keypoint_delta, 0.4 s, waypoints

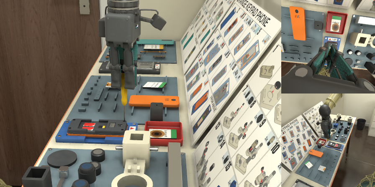R -37 281 740, -1 100 0, -24 0 -97, 6. Base. Camera 404, 0 39 92, 100 0 0

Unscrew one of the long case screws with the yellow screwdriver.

R500503500483500492518501509 B500500500
